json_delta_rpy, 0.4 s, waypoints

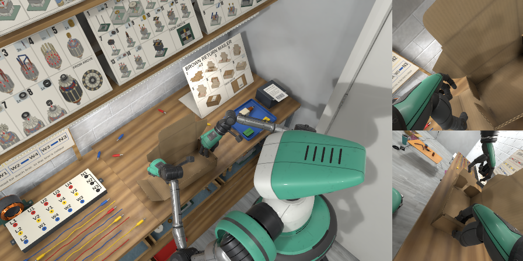R 502 -114 48, 5 2 -100, 20 98 3, 5, tips 15 39 124, 24 58 125, 6 60 124, -10 44 56, -22 41 51. L 537 146 105, 7 -1 -100, -99 10 -7, 41, tips 15 -8 117, 15 -85 118, 6 -44 74, -10 -40 66, -22 -39 59. Base. Camera -110 576 1410, 44 -43 -79, -69 -73 1

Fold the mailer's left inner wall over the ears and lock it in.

{"right": {"position": {"x": 0.5, "y": -0.2, "z": -1.6}, "rotation": {"roll": -0.1, "pitch": 0.0, "yaw": 0.0}, "grip": 0.12, "thumb": {"thumb_x": 0.0, "thumb_y": -5.6, "thumb_z": 0.2}, "index": {"index_x": 0.0, "index_y": 5.3, "index_z": 0.1}, "middle": {"middle_x": 1.1, "middle_y": 5.2, "middle_z": 0.2}, "ring": {"ring_x": 0.0, "ring_y": -0.6, "ring_z": 0.8}, "little": {"little_x": 0.3, "little_y": 0.1, "little_z": 0.1}}, "left": {"position": {"x": 0.3, "y": -0.1, "z": -0.7}, "thumb": {"thumb_x": -0.1, "thumb_y": 0.1, "thumb_z": 0.0}, "index": {"index_x": -0.5, "index_y": 0.1, "index_z": -0.4}, "middle": {"middle_x": 0.0, "middle_y": 0.0, "middle_z": 0.1}, "ring": {"ring_x": 0.0, "ring_y": -0.1, "ring_z": 0.0}, "little": {"little_x": 0.1, "little_y": 0.0, "little_z": 0.0}}, "base": {"forward": 0.1, "left": 0.0, "turn_left": 0.0}}
